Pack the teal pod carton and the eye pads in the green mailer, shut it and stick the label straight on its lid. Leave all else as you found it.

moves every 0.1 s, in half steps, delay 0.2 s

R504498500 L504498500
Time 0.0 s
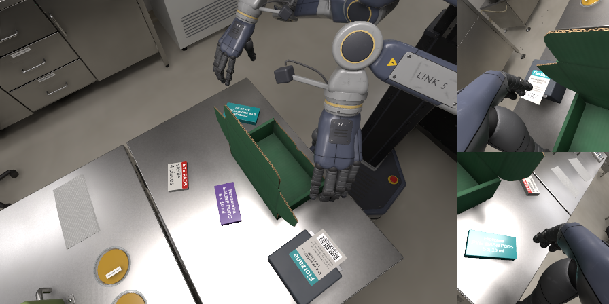C564 R495649389500600500430500429096t515488623i521606624m504606625r487607622l472604602e538651458 L533629299497600500514500599096t515512623i521394624m504394625r487393622l472396602e606590286

hold
Li501500500r500511501l500502501
Li502500500m501500500r500542494l502524507
Lm502500500r502564467l506554496
Li502500500m502500500r503553447l507562468
Lr502525453l504539454
Ll502513465
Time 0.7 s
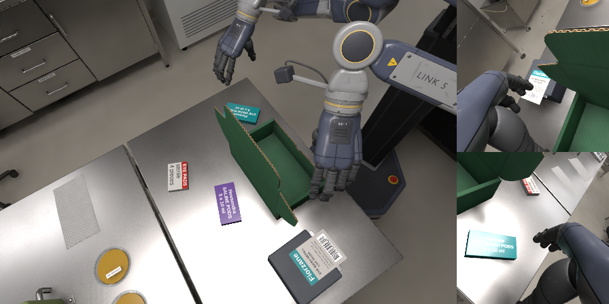C564 R495649389500600500430500429096t515488623i521606624m504606625r487607622l472604602e538651458 L533628299497600500513500599096t515512623i523395624m505394625r488435615l474421609e606590286

Ll501500485
R502498500 Lr500500498l501500497
Lr500500498l501500498
Ri501500500r500489501l500498501 Ll500500498
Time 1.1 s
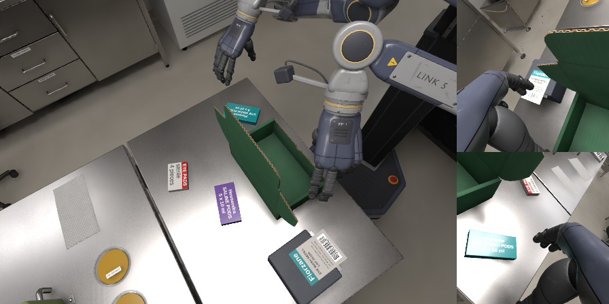C564 R495649389500600500430500429096t515488623i521606624m504606625r487607622l472604602e538651458 L533628299497600500513500599096t515512623i524395624m506394625r490460568l478461564e606590286

Ri502500500m501500500r500458494l502476507
Rm502500500r502436467l506446496 Ll500500498
Rm502500500r503448447l507438468
Ri501500500r502476454l504461454 Ll500500498
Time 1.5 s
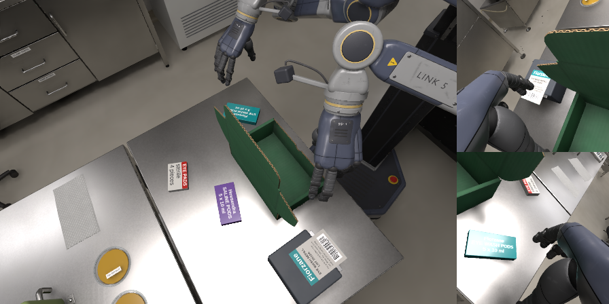C564 R495649389500600500430500429096t515488623i522605624m504606625r487579621l473591608e538651458 L533628299497600500513500599096t515512623i524395624m506394625r490460566l479461562e606590286

Rr501496475l502487462
Rr500500493l500501483
Rt500501500i500499500m500499500r500500496
R502502496498498498500t500505501i500492501m500495500l501500498 L510502492500500506500
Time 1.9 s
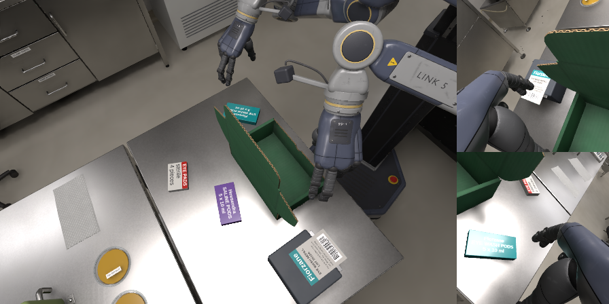C564 R495649389500600500430500429096t515488623i524605624m506606625r490540569l478539563e538651458 L533628299497600500513500599096t515512623i524395624m506394625r490460566l478461560e606590286

R500508492494494492500i500492501m500494500r500500499 L520504480502500512500
R496516482488486484500t500508501i500493501m500488500 L536512454504502524500
R490524472482476476500t500507501i500495500m500495500 L555520428506502538500e605522409
R486528466478472470500t500506500i500495500m500495500 L569524413508502546500e641536403
